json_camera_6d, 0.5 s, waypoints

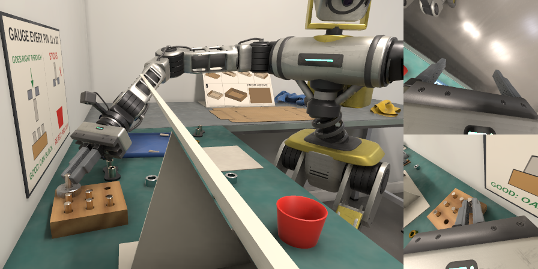R -246 78 545, -36 69 -63, -92 -14 37, 10. L 501 57 345, -3 96 28, 71 22 -67, 110. Base. Camera 1096, 3 -96 -28
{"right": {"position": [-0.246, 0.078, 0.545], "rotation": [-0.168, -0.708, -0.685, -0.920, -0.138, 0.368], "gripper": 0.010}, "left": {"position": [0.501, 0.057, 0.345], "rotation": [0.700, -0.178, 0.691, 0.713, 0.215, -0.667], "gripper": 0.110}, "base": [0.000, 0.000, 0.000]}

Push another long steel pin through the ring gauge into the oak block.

{"right": {"position": [-0.246, 0.081, 0.546], "rotation": [-0.169, -0.707, -0.687, -0.920, -0.137, 0.367], "gripper": 0.050}, "left": {"position": [0.501, 0.057, 0.345], "rotation": [0.700, -0.177, 0.692, 0.713, 0.215, -0.667], "gripper": 0.110}, "base": [-0.001, 0.000, 0.000]}
